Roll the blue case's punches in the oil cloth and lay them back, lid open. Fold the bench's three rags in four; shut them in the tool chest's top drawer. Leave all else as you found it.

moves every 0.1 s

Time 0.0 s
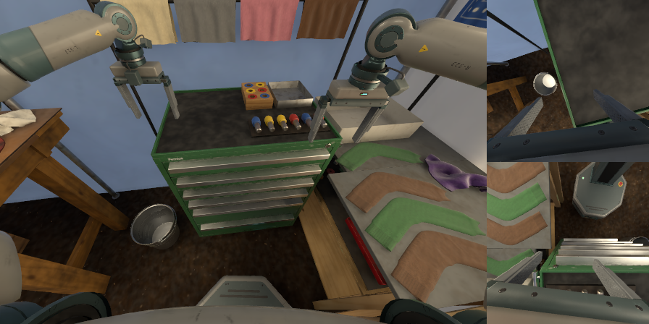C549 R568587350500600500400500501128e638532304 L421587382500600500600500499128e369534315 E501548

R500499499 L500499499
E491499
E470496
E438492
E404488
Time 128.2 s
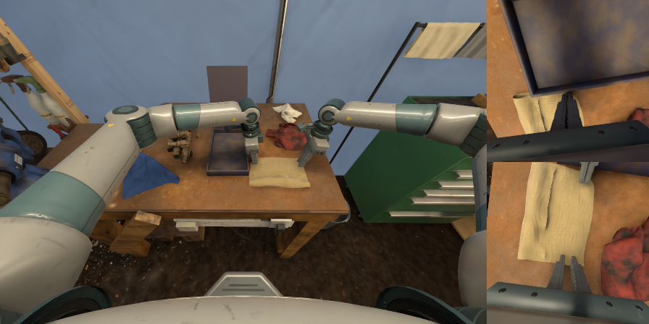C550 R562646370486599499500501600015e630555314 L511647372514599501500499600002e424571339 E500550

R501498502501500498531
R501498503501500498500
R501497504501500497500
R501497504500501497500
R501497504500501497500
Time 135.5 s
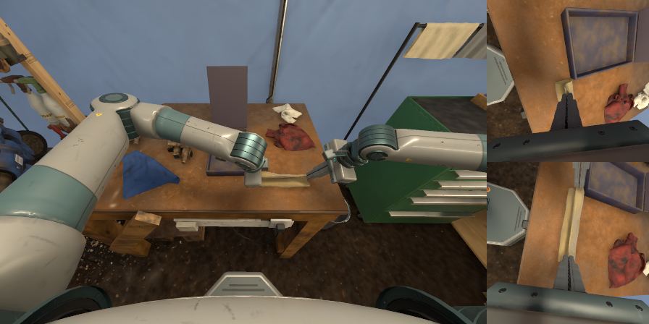C550 R561632342475592529500470595002e653553286 L511631342514591540500459591002e421563339 E500550

R499517482507498504500 L499518483509500500500
R499518485508498504500 L499519485510500500500
R499519488508498504500 L499521488511500500500
R499520491509498504500 L499522491511500500500
R499518495508498504500 L499520494510500500500
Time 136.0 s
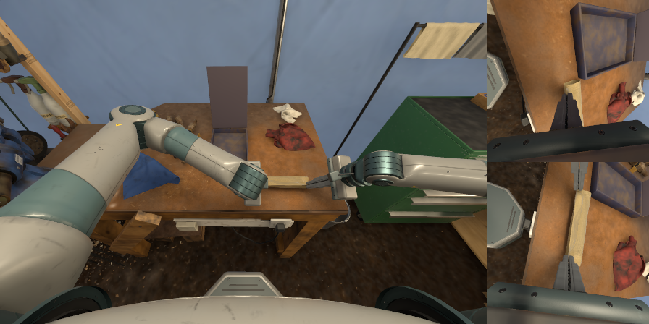C550 R561640337469587538500460592002e656559278 L511639337513584552500448585002e426572339 E500550

R499515497507498503500 L499516497508500500500
L499510499506500499500
R499504499
hold
hold
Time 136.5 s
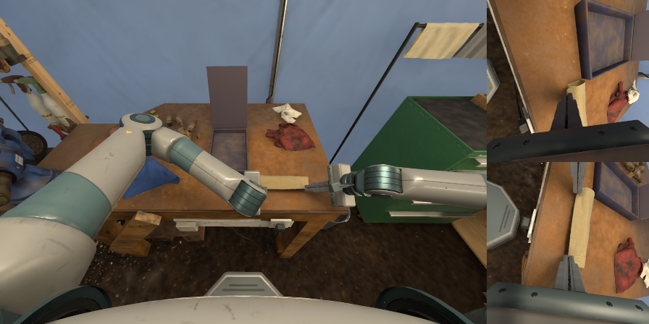C550 R561644337466584542500455589002e657562274 L511643337514580558500441581002e428576338 E500550

hold
hold
R499499499500500500520 L499499499500500500520
hold
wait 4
R500497497498500500500 L499497497
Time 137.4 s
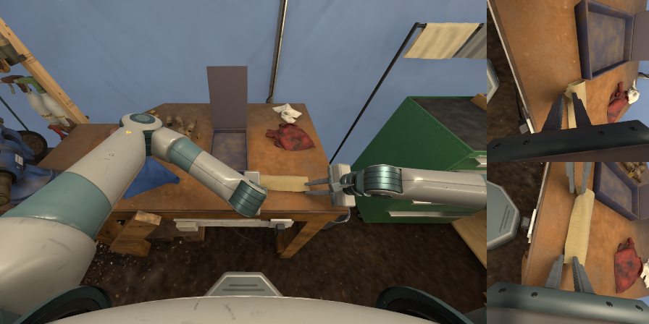C550 R561644337466584542500455589022e658562274 L511643337514580558500441581022e428576338 E500550

R502495495496500500500 L498495494
R504491491492501500500 L497491490e505493502
R506487489490501500500e502485499 L497487486
R506485486487500500500 L497485484e512483504
R507484486487500500500 L497485484e515476505
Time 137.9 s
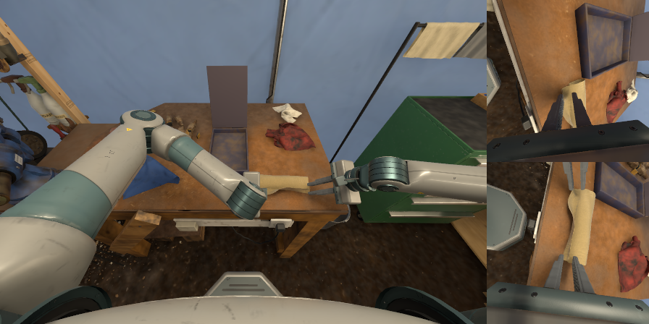C550 R563640334466588534501464593022e658558274 L510640334514580558500441581022e430574339 E500550

R505486487488500500500 L496486486e514473505
R504488490491500500500 L497489488e511476505
R502492493494500500500 Le508483503
L498496495
hold
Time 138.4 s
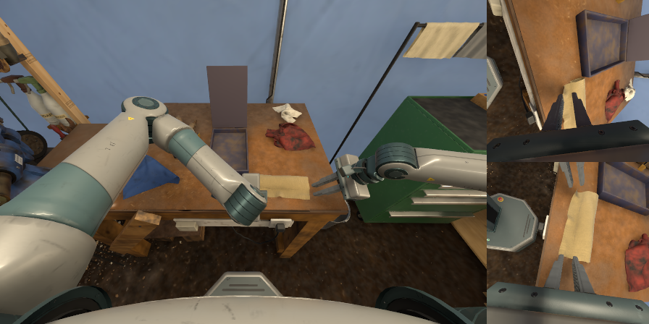C550 R565636331466591524501475597022e659554273 L509636330514580558500441581022e434566341 E500550

hold
hold
R498497500499500499540 L492495500497500501500
R496494501498500497540 L483490501495499502500
R493490504496501495535 L470482503491499503500
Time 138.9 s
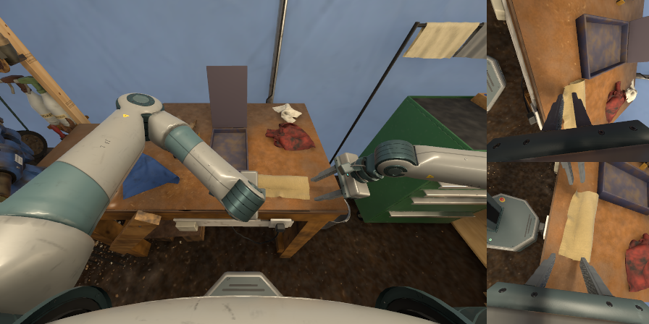C550 R564636331467592522500477597063e658554274 L507635330513582556500444583022e432564341 E500550

R490486506495501494500 L459477504487498503500
R489484507494501493500 L452473505485498503500
R489483507494501492500 L449471505484498503500
R486486507494501492500 L449472504484499503500
R483488508494501492500 L448475505485499503500e432466477
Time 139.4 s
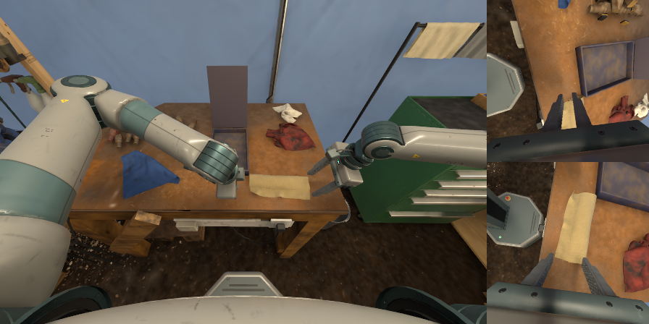C550 R561630334476596515500484599071e653550286 L489625332508592539500461592022e409552338 E500550

R478493510494501492500e469489547 L446480507486499503500e432472474
R473497511495501492500 L444485508487499503500e434478470
R470499512495501493500 L443487509488499503500e437484468
R468502511496501493500 L442491510488499502500e440490465
R467502512496500493500 L442491510489499502500e442492463
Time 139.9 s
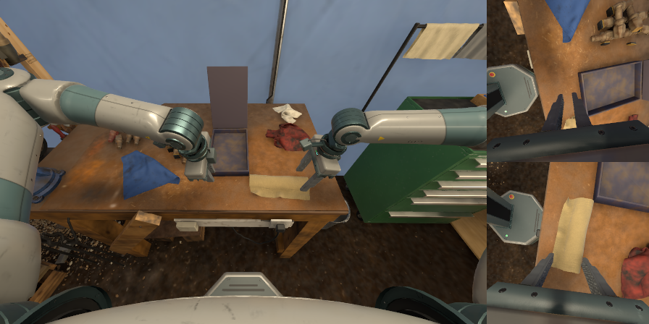C550 R551630338486599509500491600071e641547304 L468620335504597523501477597022e384544326 E500550

R467502511496500493500 L442491510489500502500e447493462
R467502512496500494500 L442491510489500502500e454494463
R468502512496501494500 L442490510489500502500
R468502512496501494500 L442490510489499503500
R468502511496500493500 L443490509490499503500
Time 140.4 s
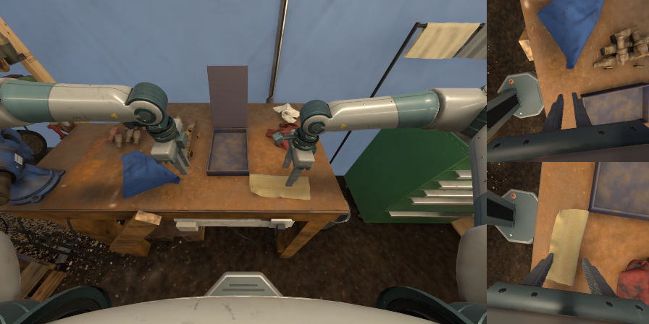C550 R540631343494600503500497600071e624546320 L448617339502600509501491600022e365540311 E500550

R472501510497500494500 L451492508491499502500
R478501508497500495500 L461493506493500502500
R486500504 L475495503495500501500
hold
L496498500
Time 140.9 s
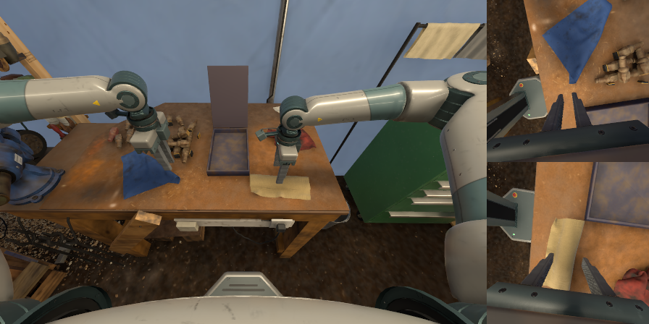C550 R532631346500600499500501600071e613545328 L434615342500600500500500600022e358541303 E500550

hold
hold
hold
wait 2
R502500499 L502499499
hold
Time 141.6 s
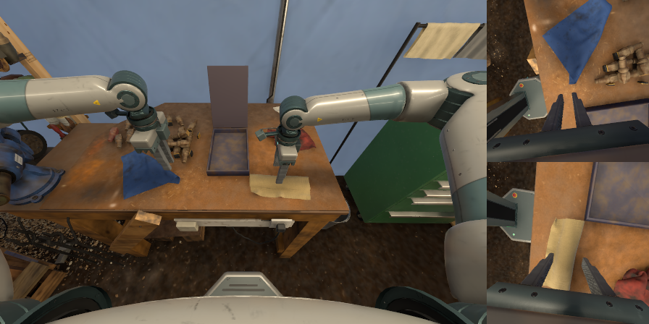C550 R532631346500600500500500600071e612545328 L434615342500600500500500600022e358541304 E500550

hold
L502499499
R501499499
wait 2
R501503499
R501508499
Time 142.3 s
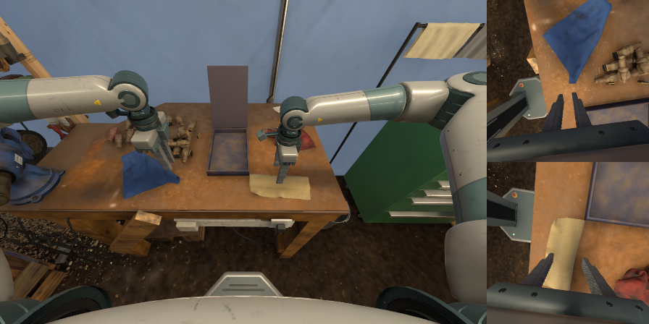C550 R532632346500600500500500600071e613545328 L434615342500600500500500600022e358541304 E500550

R501515498
R501520498
R501524498501500500500
R500524498
R500522498e496513502
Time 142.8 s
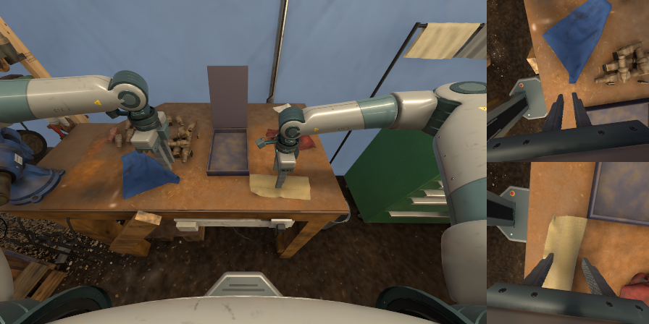C550 R532640346500600500500500600071e612550328 L434615342500600500500500600022e358541304 E500550

R500519498e496510502
R500515498
R501512498
R500508499
R501506499
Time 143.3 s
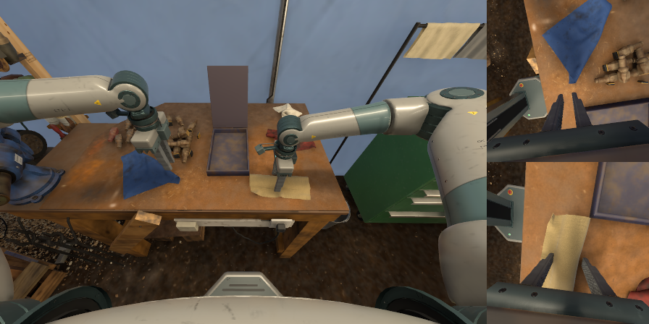C550 R532646345500600500500500600071e612553328 L434615342500600500500500600022e358541304 E500550

hold
hold
hold
hold
R500499499500500500460
R500499499500500500460
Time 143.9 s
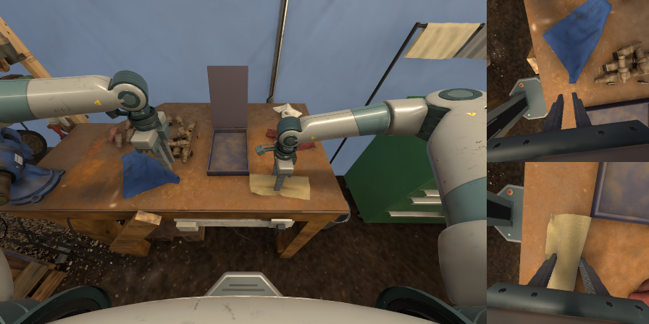C550 R532646345500600500500500600042e612554328 L434615342500600500500500600022e358541304 E500550

R500499499500500500460
R500499499500500500490
R500499499500500500490
R500499499500500500490
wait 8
R501497499
R501495499
R500491499
R500487499
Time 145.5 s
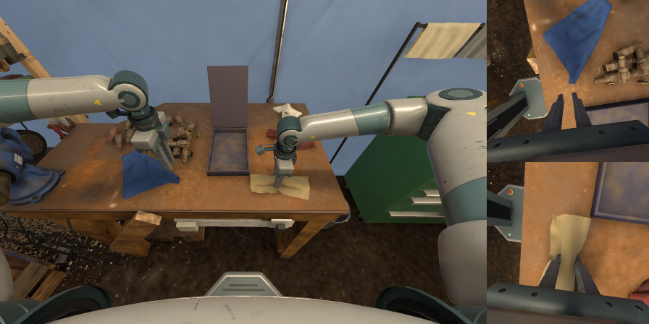C550 R532646345500600500500500600034e611554328 L434615342500600500500500600022e358541304 E500550

R499483499 L500499498
R499481499500500501500
R499476500
R498473500
R498471501
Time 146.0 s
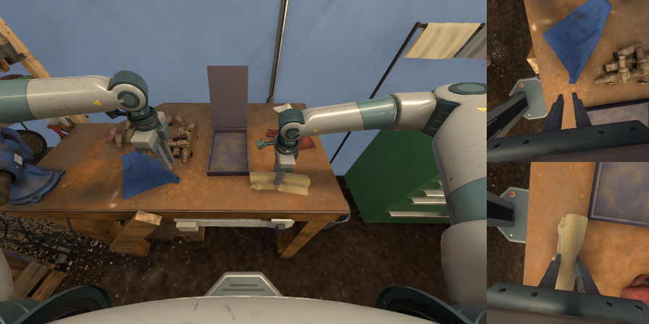C550 R532639345499600500500500600034e612550328 L434615342500600500500500600022e358541304 E500550

R497471501
R497471501
R497471502
R498474501e496485501
R498479501e496485501
